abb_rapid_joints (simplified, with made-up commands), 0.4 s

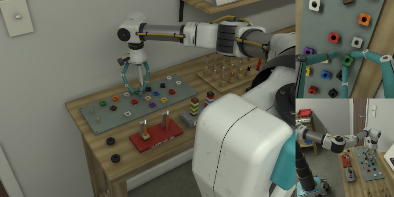R joints 68 32 -75 65 74 -86 55, 685 -276 17, -5 2 -100, 92 -40 -5, 36, tips 0 -24 199, 21 12 199, -21 12 200. Torso joints 418. Camera -102 308 748, 61 -49 -62, -63 -78 -1
MoveAbsJ [68.4,31.8,-75.0,64.9,73.9,-86.5,54.6], v10, fine, tool0;
g_MoveTo 35.5;
Set_thumb [0.0,-24.1,199.4];
Set_index [21.1,12.1,199.2];
Set_middle [-20.7,12.4,199.8];
Set_torso [418.2];

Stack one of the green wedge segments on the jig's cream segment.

MoveAbsJ [68.1,31.6,-75.0,64.5,73.7,-86.0,54.4], v20, fine, tool0;
g_MoveTo 31.4;
Set_thumb [0.0,-21.1,199.4];
Set_index [19.1,11.1,199.2];
Set_middle [-17.7,10.3,199.8];
